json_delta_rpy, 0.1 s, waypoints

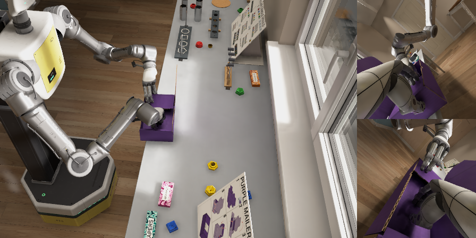R 587 -41 799, 14 2 -99, 3 100 3, 25, tips 15 31 133, 25 72 135, 6 73 135, -11 44 69. L 537 93 853, 25 -36 -90, -5 92 -39, 54, tips 13 -15 134, 26 -88 135, 7 -83 135, -11 -43 71. Base. Camera 785 -1111 2056, -6 67 -74, 99 11 2

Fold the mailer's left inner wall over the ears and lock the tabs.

{"right": {"position": {"x": -0.3, "y": -2.6, "z": -7.6}, "rotation": {"roll": -0.6, "pitch": 0.1, "yaw": -0.1}, "grip": 0.27, "thumb": {"thumb_x": -0.9, "thumb_y": -2.1, "thumb_z": 0.4}, "index": {"index_x": 0.3, "index_y": 1.5, "index_z": 0.7}, "middle": {"middle_x": 0.0, "middle_y": -0.1, "middle_z": 0.0}, "ring": {"ring_x": 0.0, "ring_y": -0.2, "ring_z": -1.0}}, "left": {"position": {"x": 0.5, "y": 0.3, "z": -3.3}, "rotation": {"roll": 3.0, "pitch": 1.6, "yaw": 0.0}, "grip": 0.35, "thumb": {"thumb_x": -0.5, "thumb_y": -5.4, "thumb_z": 0.3}, "index": {"index_x": 0.0, "index_y": 1.8, "index_z": 0.4}, "middle": {"middle_x": 0.0, "middle_y": 2.1, "middle_z": -0.3}, "ring": {"ring_x": 0.0, "ring_y": -1.0, "ring_z": -1.8}}, "base": {"forward": 0.4, "left": -0.1, "turn_left": 0.0}}
